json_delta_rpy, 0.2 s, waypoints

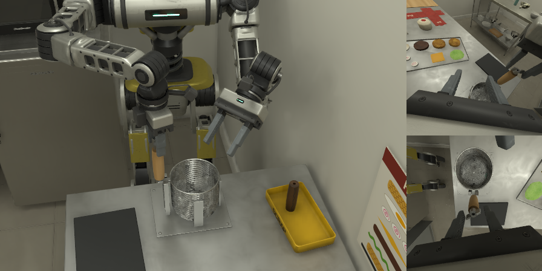R 522 -41 1094, 1 0 -100, 94 35 1, 44. L 562 104 1117, 59 -56 -58, -69 -73 0, 56. Camera 1418 -7 1891, -75 6 -65, 9 100 0

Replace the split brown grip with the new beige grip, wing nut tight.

{"right": {"position": {"x": -0.1, "y": -1.0, "z": 0.0}, "rotation": {"roll": 0.0, "pitch": 0.0, "yaw": 55.2}}, "left": {"position": {"x": 0.0, "y": 0.0, "z": -0.2}, "rotation": {"roll": 0.1, "pitch": 0.0, "yaw": -0.2}}}
